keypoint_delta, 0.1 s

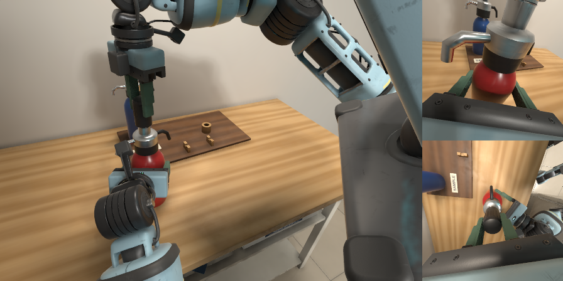R -129 231 436, 0 100 -2, 74 -1 -67, 34. L -128 393 435, -6 36 93, 100 0 6, 78. Base. Camera 504, 4 58 82, 100 -6 0

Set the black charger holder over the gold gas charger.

R500504500498501513509499489 L499500499492498500511499501 B500500500
